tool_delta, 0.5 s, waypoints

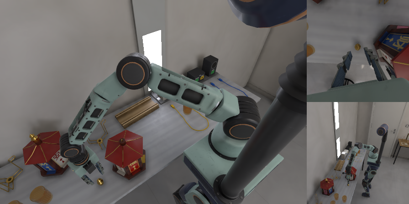R -321 775 296, 0 100 0, 62 0 78, 48. Base. Camera 873, -5 71 70, 100 7 0

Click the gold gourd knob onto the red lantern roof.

R502499549500500500499 B500500500
